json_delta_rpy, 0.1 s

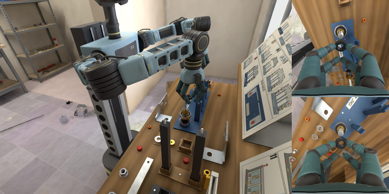R 480 -133 185, 0 0 -100, 76 65 0, 24, tips 18 -18 131, 19 22 131, -19 15 130, -19 -15 130. L 448 160 187, 0 0 -100, 98 -21 0, 22, tips 19 20 131, 19 -18 131, -19 -8 128, -19 7 128. Base. Camera 584 -653 543, -43 72 -55, 89 45 -10

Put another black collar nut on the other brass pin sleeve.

{"right": {"position": {"x": -2.0, "y": 2.6, "z": -3.7}, "grip": 0.08, "thumb": {"thumb_x": 0.0, "thumb_y": 2.6, "thumb_z": -1.0}, "index": {"index_x": 0.0, "index_y": -4.3, "index_z": -1.0}, "middle": {"middle_x": 0.0, "middle_y": -3.5, "middle_z": -1.3}, "ring": {"ring_x": 0.0, "ring_y": 3.9, "ring_z": -1.1}}, "left": {"position": {"x": 0.6, "y": 3.7, "z": -3.8}, "grip": 0.06, "ring": {"ring_x": 0.0, "ring_y": 1.1, "ring_z": 0.5}}}
